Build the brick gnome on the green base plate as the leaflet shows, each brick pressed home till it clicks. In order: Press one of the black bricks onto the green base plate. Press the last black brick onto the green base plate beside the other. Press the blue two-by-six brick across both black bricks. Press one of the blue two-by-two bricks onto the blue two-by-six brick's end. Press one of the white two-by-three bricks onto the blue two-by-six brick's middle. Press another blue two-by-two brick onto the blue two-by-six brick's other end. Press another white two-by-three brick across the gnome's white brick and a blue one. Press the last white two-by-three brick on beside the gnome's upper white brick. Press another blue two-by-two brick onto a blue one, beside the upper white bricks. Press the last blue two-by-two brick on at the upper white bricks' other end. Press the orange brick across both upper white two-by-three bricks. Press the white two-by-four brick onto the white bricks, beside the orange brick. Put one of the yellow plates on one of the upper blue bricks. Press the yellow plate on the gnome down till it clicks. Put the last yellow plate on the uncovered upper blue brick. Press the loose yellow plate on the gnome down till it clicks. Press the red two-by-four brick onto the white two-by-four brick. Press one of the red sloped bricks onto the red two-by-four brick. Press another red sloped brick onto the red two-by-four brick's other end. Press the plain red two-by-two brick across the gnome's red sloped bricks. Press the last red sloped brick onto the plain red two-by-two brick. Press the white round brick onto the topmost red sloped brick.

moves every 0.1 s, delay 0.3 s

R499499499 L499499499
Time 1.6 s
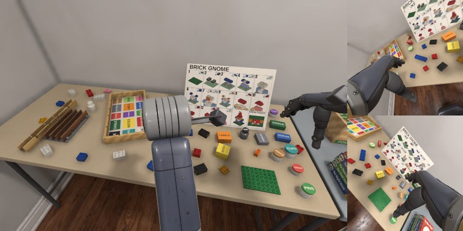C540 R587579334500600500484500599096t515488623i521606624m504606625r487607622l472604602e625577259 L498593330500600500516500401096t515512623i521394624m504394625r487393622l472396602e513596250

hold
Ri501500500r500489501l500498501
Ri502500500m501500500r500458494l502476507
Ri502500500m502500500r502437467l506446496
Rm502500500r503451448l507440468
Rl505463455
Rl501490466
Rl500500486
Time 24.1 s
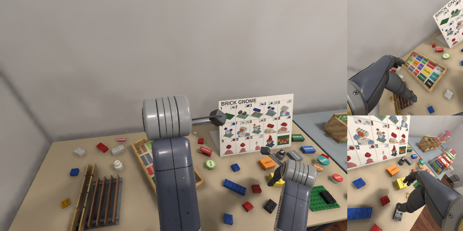C540 R604657339492599508578501563065t515507624i524587625m506586625r490541566l478539559e556636254 L498593329500600500516500401096t515512623i521394624m504394625r487393622l472396602e513596250

R499499484497499497500
hold
R499499498
hold
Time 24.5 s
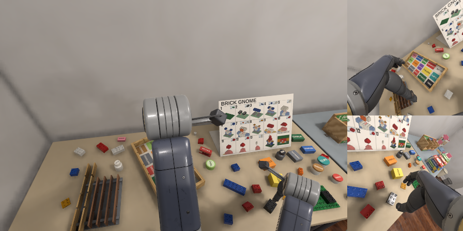C540 R603658326500600501575500566065t515507624i524587625m506586625r490541566l478539559e548636245 L498593330500600500516500401096t515512623i521394624m504394625r487393622l472396602e513596251

hold
R500509499
R500520499
R499528499
R499530499500500500500
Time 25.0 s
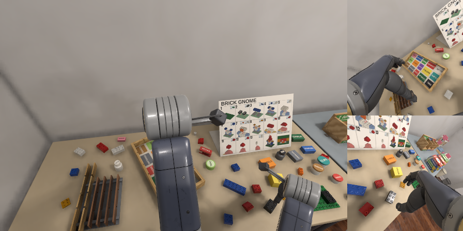C540 R603658325500600500575500566065t515507624i524587625m506586625r490541566l478539559e548636244 L498593330500600500516500401096t515512623i521394624m504394625r487393622l472396602e513596250

R499526499
R499518499
R499510499
R500504499
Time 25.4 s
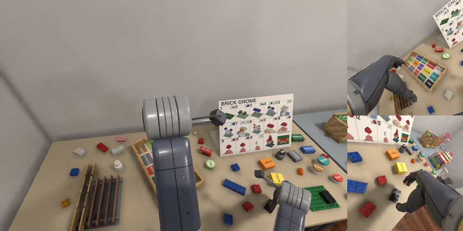C540 R603670325500600500575500566065t515507624i524587625m506586625r490541566l478539559e545635241 L498593330500600500516500401096t515512623i521394624m504394625r487393622l472396602e513596251

hold
R499500499
hold
hold
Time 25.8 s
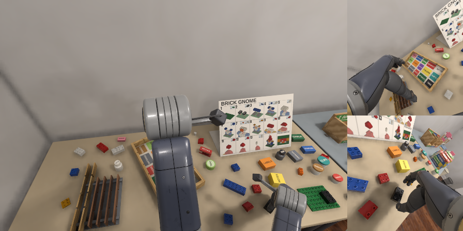C540 R603675325500600500575500566065t515507624i524587625m506586625r490541566l478539559e545635240 L498593330500600500516500401096t515512623i521394624m504394625r487393622l472396602e513596251

hold
R499508499500499500500
R499516499
R499519499
R499516500e503499497
R499509499
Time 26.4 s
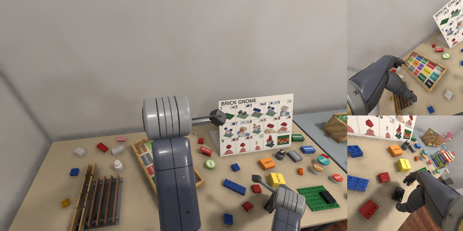C540 R603677325500600500575500567065t515507624i524587625m506586625r490541566l478539559e545635240 L498593330500600500516500401096t515512623i521394624m504394625r487393622l472396602e513596251

hold
R500499499
hold
hold
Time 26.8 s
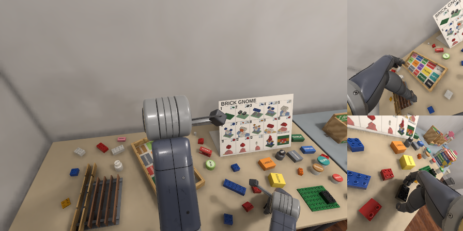C540 R603683325500600500574500567065t515507624i524587625m506586625r490541566l478539559e545635239 L498593330500600500516500401096t515512623i521394624m504394625r487393622l472396602e513596250

hold
Rt500506500i500494500m500495500
hold
Rt500506500i500495500m500495500
Rt500505500i500495500m501495500
Ri500495500m501495500
Rt500504500i500495500m500495500
